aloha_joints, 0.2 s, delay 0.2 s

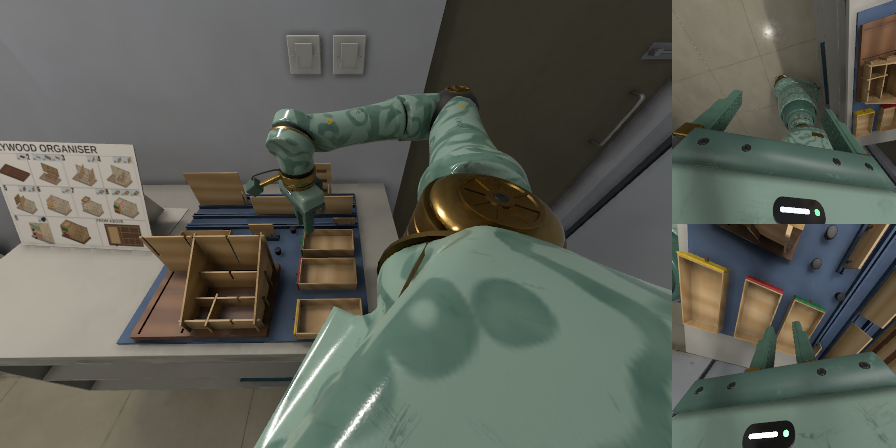R joints 101 84 -96 131 -126 106 -51, 347 -359 162, 1 -1 -100, 90 -43 1, 24. L joints 143 48 -110 112 160 -114 97, 402 219 361, 0 0 -100, 0 -100 0, 110. Torso joints 324. Base. Head -62 46. Camera 110 -71 541, 33 -61 -72, -88 -48 0
[2.492, 0.834, -1.925, 1.956, 2.794, -1.985, 1.696, 1.00, 1.766, 1.465, -1.683, 2.290, -2.199, 1.855, -0.888, 0.22, 0.324, 0.000, 0.000, 0.000, -1.075, 0.800]

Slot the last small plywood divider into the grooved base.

[2.492, 0.833, -1.926, 1.955, 2.793, -1.986, 1.696, 1.00, 1.680, 1.662, -1.707, 2.141, -2.202, 1.732, -0.866, 0.22, 0.324, 0.000, 0.000, 0.000, -1.075, 0.800]
